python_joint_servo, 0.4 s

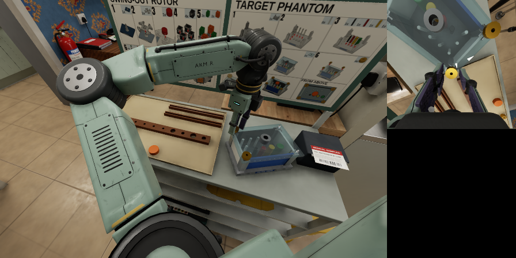R joints -14 111 73 114 -116 -96 51, 500 -303 979, 0 0 -100, -42 91 0, 34. Torso joints 617. Base. Head -23 47. Camera 230 -31 1347, 63 -27 -73, -39 -92 0
arm.servo_j([-0.252, 1.943, 1.282, 1.993, -2.028, -1.668, 0.889])
arm.gripper.move(0.034)
torso.move(0.617)
base.move(0.000, 0.000, 0.000)
head.move(-0.401, 0.821)

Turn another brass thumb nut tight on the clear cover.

arm.servo_j([-0.259, 1.961, 1.291, 1.993, -2.043, -1.650, -0.004])
